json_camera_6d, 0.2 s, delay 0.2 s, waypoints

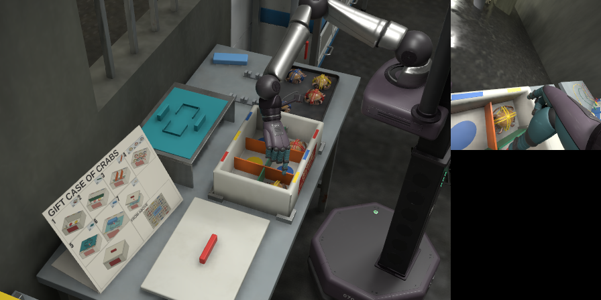R 164 33 1820, -10 75 66, 35 64 -68, 67, tips 15 -9 124, 16 102 125, 6 44 74, -10 41 66, -21 40 59. Base. Camera 1429, 0 -73 -69
{"arm": {"position": [0.164, 0.033, 1.820], "rotation": [0.931, -0.162, 0.326, 0.351, 0.644, -0.680], "gripper": 0.067, "thumb": [0.015, -0.009, 0.124], "index": [0.016, 0.102, 0.125], "middle": [0.006, 0.044, 0.074], "ring": [-0.010, 0.041, 0.066], "little": [-0.021, 0.040, 0.059]}, "base": [0.000, 0.000, 0.000]}

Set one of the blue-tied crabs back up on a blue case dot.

{"arm": {"position": [0.170, -0.020, 1.849], "rotation": [0.971, -0.071, 0.228, 0.216, 0.671, -0.709], "gripper": 0.068, "thumb": [0.015, -0.009, 0.124], "index": [0.016, 0.102, 0.125], "middle": [0.006, 0.044, 0.074], "ring": [-0.010, 0.040, 0.065], "little": [-0.021, 0.040, 0.059]}, "base": [0.000, 0.000, 0.000]}
